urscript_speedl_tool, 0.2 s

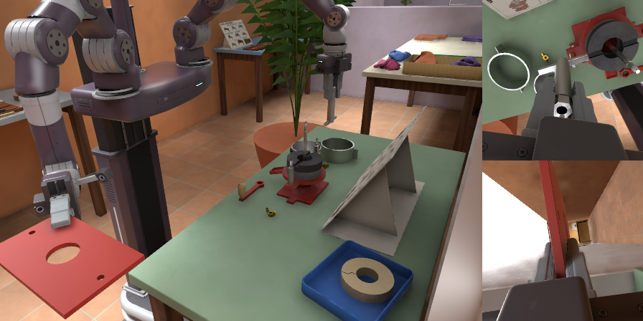R -319 354 488, 42 -1 -91, 0 100 -1, 12. L 269 318 1077, 1 100 0, -90 1 -43, 21. Base. Camera 622, -2 44 90, 100 4 0

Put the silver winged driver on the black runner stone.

speedl(in_tool([0.000, 0.000, 0.000, 0.00, 0.00, 0.00]), a=5) # right
rq_move(254) # right
speedl(in_tool([0.035, 0.198, -0.127, 0.00, 0.00, -0.02]), a=5) # left
rq_move(254) # left
set_base([0.000, 0.000, 0.00])
